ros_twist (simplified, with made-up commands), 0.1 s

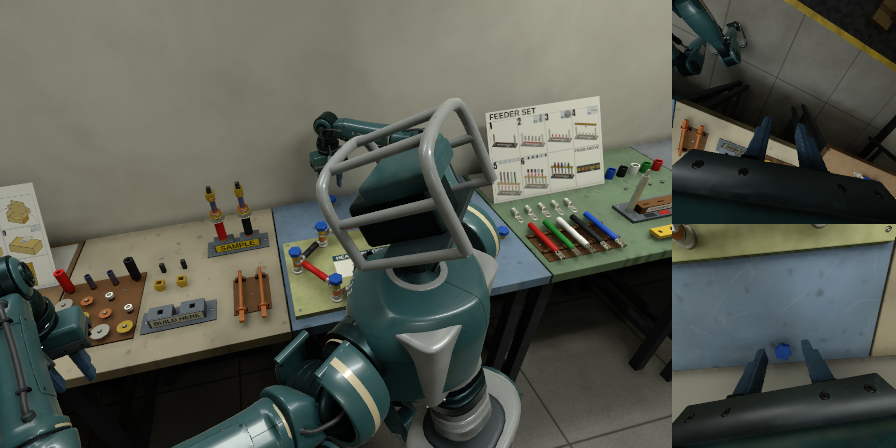R 550 -387 112, -1 1 -100, 50 86 0, 47. L 371 449 267, 0 -1 -100, 43 90 -1, 33. Base. Camera -190 444 822, 52 -59 -62, -78 -62 -6

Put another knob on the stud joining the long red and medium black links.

right_twist: {linear: {x: 0.077, y: -0.089, z: -0.130}, angular: {x: 0.01, y: 0.01, z: 0.18}}
right_gripper: {position: 0.047}
left_twist: {linear: {x: 0.000, y: 0.000, z: 0.000}, angular: {x: 0.00, y: 0.00, z: 0.00}}
left_gripper: {position: 0.033}
cmd_vel: {linear: {x: 0.000, y: 0.000}, angular: {z: 0.00}}
